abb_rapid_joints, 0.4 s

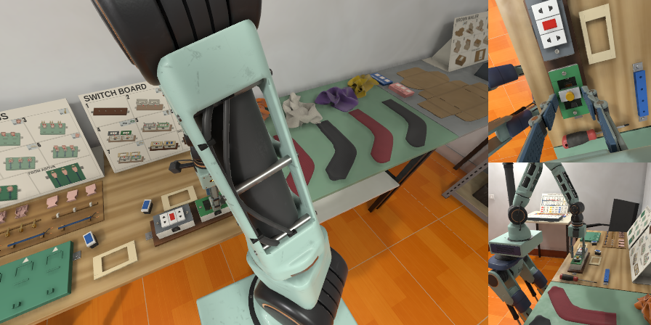R joints -36 22 -30 132 23 30 76, 374 57 84, 0 1 -100, 100 4 0, 52. Torso joints 334. Base. Camera -8 106 687, 60 -25 -76, -38 -93 0
MoveAbsJ [-35.9,22.2,-30.0,132.3,23.2,30.1,75.5], vmax, fine, tool0;
g_MoveTo 51.7;
Set_torso [334.3];
Set_base [0.0,0.0,0.0];

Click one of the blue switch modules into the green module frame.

MoveAbsJ [-44.9,21.4,-30.6,128.4,19.6,34.4,85.4], vmax, fine, tool0;
g_MoveTo 55.8;
Set_base [-0.1,0.0,0.0];
